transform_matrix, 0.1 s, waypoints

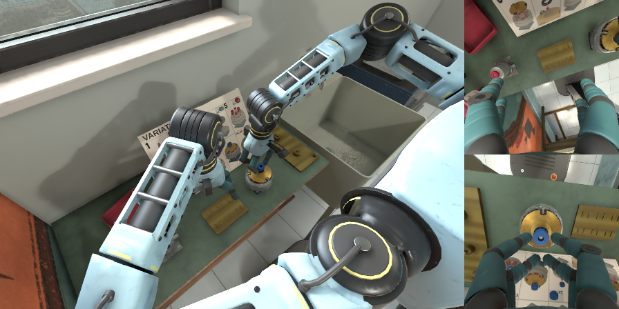R 400 68 107, 0 0 -100, -17 98 0, 28, tips 19 -22 131, 19 22 131, -19 9 127, -19 -9 127. L 344 277 196, 0 0 -100, -30 -95 0, 112, tips 19 67 131, 19 -66 131, -19 -66 131, -19 66 131. Base. Camera 99 391 684, 50 -38 -78, -59 -80 1
right matrix: -0.985 -0.173 0.000 0.400 -0.173 0.985 0.002 0.068 0.000 0.002 -1.000 0.107; gripper: 0.028; thumb: 0.019 -0.022 0.131; index: 0.019 0.022 0.131; middle: -0.019 0.009 0.127; ring: -0.019 -0.009 0.127
left matrix: 0.953 -0.303 0.003 0.344 -0.303 -0.953 0.001 0.277 0.002 -0.002 -1.000 0.196; gripper: 0.112; thumb: 0.019 0.067 0.131; index: 0.019 -0.066 0.131; middle: -0.019 -0.066 0.131; ring: -0.019 0.066 0.131
base: 0.000 0.000 0.000

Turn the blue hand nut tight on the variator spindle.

right matrix: -0.969 -0.245 -0.001 0.400 -0.245 0.969 0.001 0.069 0.001 0.001 -1.000 0.106; index: 0.019 0.023 0.131; middle: -0.019 0.021 0.130; ring: -0.019 -0.021 0.130
left matrix: 0.953 -0.303 0.003 0.344 -0.303 -0.953 0.001 0.277 0.002 -0.002 -1.000 0.197; thumb: 0.018 0.067 0.131
base: 0.000 0.000 0.001
